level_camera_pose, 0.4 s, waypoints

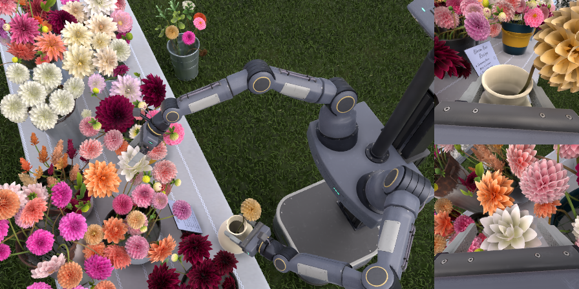R -316 1297 753, -67 65 -37, -12 39 91, 110. L 47 1440 531, -74 25 62, 64 0 77, 73. Camera 1608, -1 86 52, 100 1 0
R421824438433565463488539591110 L512860383426525562564500577073

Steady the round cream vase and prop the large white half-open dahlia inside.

R417829436 L512860383426525562564500577070
